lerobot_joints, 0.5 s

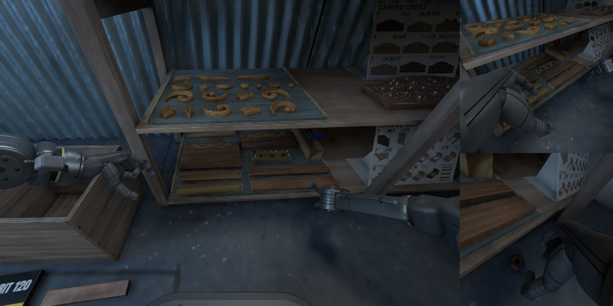R joints 73 50 -118 82 31 -55 145, 555 -388 69, 28 12 -95, 37 -93 -1, 29, tips 13 11 91, 13 68 91, 5 37 62, -8 34 55, -18 33 50. L joints 91 90 -84 135 106 -45 39, 385 192 413, -16 -59 -79, -96 27 0, 33, tips 13 -8 105, 13 -71 105, 5 -36 63, -8 -33 55, -18 -32 50. Torso joints 51. Base. Head 0 42. Camera 135 0 728, 74 0 -67, 0 -100 0
{"right_j1.pos": 72.6, "right_j2.pos": 50.5, "right_j3.pos": -118.0, "right_j4.pos": 82.0, "right_j5.pos": 31.2, "right_j6.pos": -55.2, "right_j7.pos": 144.8, "right_grip.pos": 36, "right_thumb_x.pos": 13.0, "right_thumb_y.pos": 10.5, "right_thumb_z.pos": 90.6, "right_index_x.pos": 13.0, "right_index_y.pos": 68.0, "right_index_z.pos": 91.2, "right_middle_x.pos": 5.4, "right_middle_y.pos": 36.6, "right_middle_z.pos": 62.4, "right_ring_x.pos": -8.1, "right_ring_y.pos": 33.5, "right_ring_z.pos": 55.1, "right_little_x.pos": -18.1, "right_little_y.pos": 32.9, "right_little_z.pos": 49.8, "left_j1.pos": 91.4, "left_j2.pos": 90.1, "left_j3.pos": -83.7, "left_j4.pos": 135.2, "left_j5.pos": 105.6, "left_j6.pos": -45.3, "left_j7.pos": 38.9, "left_grip.pos": 41, "left_thumb_x.pos": 12.8, "left_thumb_y.pos": -7.8, "left_thumb_z.pos": 104.6, "left_index_x.pos": 12.6, "left_index_y.pos": -71.0, "left_index_z.pos": 105.5, "left_middle_x.pos": 4.9, "left_middle_y.pos": -36.5, "left_middle_z.pos": 62.6, "left_ring_x.pos": -8.4, "left_ring_y.pos": -33.3, "left_ring_z.pos": 55.1, "left_little_x.pos": -17.9, "left_little_y.pos": -32.4, "left_little_z.pos": 50.2, "t1.pos": 51.1, "forward.pos": 0.0, "left.pos": 0.0, "turn_left.pos": 0.0, "pan.pos": -0.1, "tilt.pos": 42.0}

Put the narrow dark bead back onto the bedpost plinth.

{"right_j1.pos": 66.4, "right_j2.pos": 44.5, "right_j3.pos": -116.1, "right_j4.pos": 69.0, "right_j5.pos": 30.9, "right_j6.pos": -48.7, "right_j7.pos": 144.2, "right_grip.pos": 36, "right_thumb_x.pos": 12.9, "right_thumb_y.pos": 10.4, "right_thumb_z.pos": 90.6, "right_index_x.pos": 13.0, "right_index_y.pos": 68.1, "right_index_z.pos": 91.3, "right_middle_x.pos": 5.4, "right_middle_y.pos": 36.6, "right_middle_z.pos": 62.5, "right_ring_x.pos": -8.2, "right_ring_y.pos": 33.7, "right_ring_z.pos": 55.1, "right_little_x.pos": -18.0, "right_little_y.pos": 32.9, "right_little_z.pos": 49.9, "left_j1.pos": 91.4, "left_j2.pos": 90.1, "left_j3.pos": -83.7, "left_j4.pos": 135.2, "left_j5.pos": 105.7, "left_j6.pos": -45.3, "left_j7.pos": 38.9, "left_grip.pos": 41, "left_thumb_x.pos": 12.0, "left_thumb_y.pos": -7.2, "left_thumb_z.pos": 104.9, "left_index_x.pos": 12.5, "left_index_y.pos": -71.5, "left_index_z.pos": 105.4, "left_middle_x.pos": 4.9, "left_middle_y.pos": -36.6, "left_middle_z.pos": 61.9, "left_ring_x.pos": -8.1, "left_ring_y.pos": -33.3, "left_ring_z.pos": 54.8, "left_little_x.pos": -17.6, "left_little_y.pos": -32.5, "left_little_z.pos": 50.3, "t1.pos": 51.0, "forward.pos": 0.0, "left.pos": 0.1, "turn_left.pos": 0.0, "pan.pos": -0.1, "tilt.pos": 42.0}
